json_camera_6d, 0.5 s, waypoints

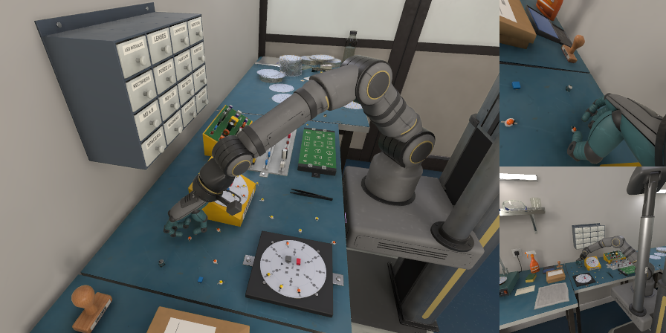R -137 152 608, -1 82 58, -98 11 -17, 12, tips 14 22 91, 15 57 92, 6 36 62. Base. Camera 488, 1 -82 -58
{"arm": {"position": [-0.137, 0.152, 0.608], "rotation": [0.205, 0.568, -0.797, -0.979, 0.108, -0.174], "gripper": 0.012, "thumb": [0.014, 0.022, 0.091], "index": [0.015, 0.057, 0.092], "middle": [0.006, 0.036, 0.062]}, "base": [0.000, 0.000, 0.000]}

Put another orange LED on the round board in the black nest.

{"arm": {"position": [-0.137, 0.163, 0.613], "rotation": [0.205, 0.568, -0.797, -0.979, 0.108, -0.175], "gripper": 0.003, "thumb": [0.014, 0.027, 0.091], "index": [0.016, 0.049, 0.092], "middle": [0.006, 0.036, 0.063]}, "base": [0.000, 0.000, 0.000]}
